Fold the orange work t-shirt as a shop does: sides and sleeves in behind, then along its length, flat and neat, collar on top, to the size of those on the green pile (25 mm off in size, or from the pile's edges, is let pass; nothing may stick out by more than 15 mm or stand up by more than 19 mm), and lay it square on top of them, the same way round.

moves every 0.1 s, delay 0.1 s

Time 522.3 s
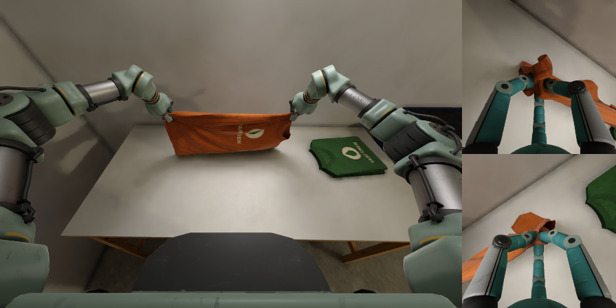C549 R571605402500586552550545426005t500488645i508503643m491505643e603562308 L427605401500586551550456575007t500512644i510496643m490495644e394546309 E500548

R500523465491500500500 L500523465491500500500
R501523465491500500500 L501524465491500500500
R501524465491500500500 L500524465491500500500t500482489m523513483
R501524465492500500500 L500525465491500500500i478512484
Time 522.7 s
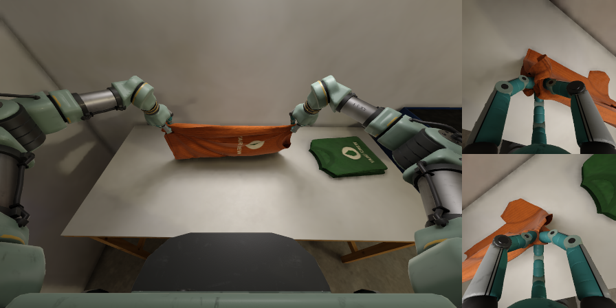C549 R571613390500590543550537422005t500488645i508503643m491505644e608564305 L427614389500591542550464579007t500511644i509495643m490494644e389547306 E500548

R500525466492500500500 L500524465492500500500
R500525466492500500500 L500525466492500500500
R500525466492500500500 L501525466493500500500
R501525466492500500500 L500525466493500500500e495508495
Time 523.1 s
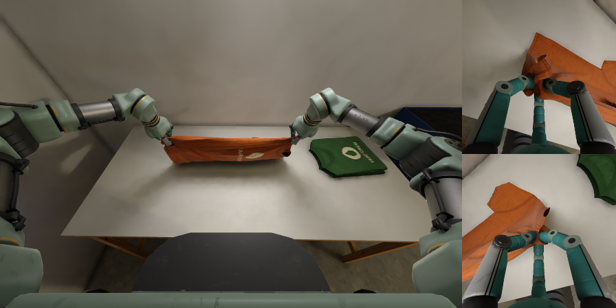C549 R571622379500594534550530419005t500488645i508503643m491505644e611567301 L427622378499594534550471582007t500511644i509495643m490494644e386549303 E500548

R500524466493500500500m523487483 L500525466493500500500e494507495
R500524466494500500500 L500524466493500500500
R500523466494500500500 L500524466493500499500
R501524466494500500500 L500523466494500500500
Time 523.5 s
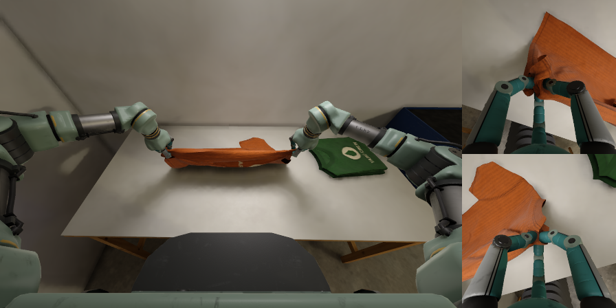C549 R571631368500596527550523417005t500488645i508503643m491505644e615570297 L427631367499596526550477584007t500511644i509495643m490494644e383552301 E500548

R501523467494500500500 L500522467494500500500
R500522467494500500500 L500521467495500500500
R500521468495500500500 L500522467495500500500
R500521468495500500500 L501521468495500500500
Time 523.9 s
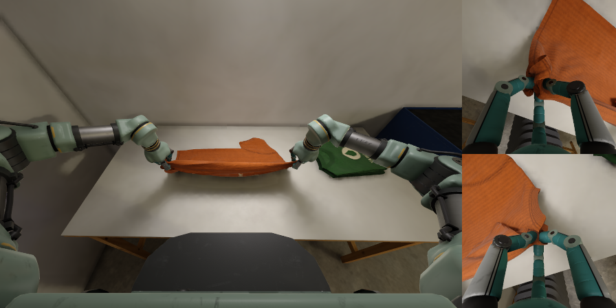C549 R571639358500598520550518415005t500488645i508503643m490505644e618573293 L427639357500598520550483585007t500511644i509495643m490494644e381555299 E500548

R500520468496500500500 L501520468495500500500
R501520469496500500500 L500519469496500500500
R501519470496500500500 L500519469496500500500
R500519471496500500500 L500519470496500500500
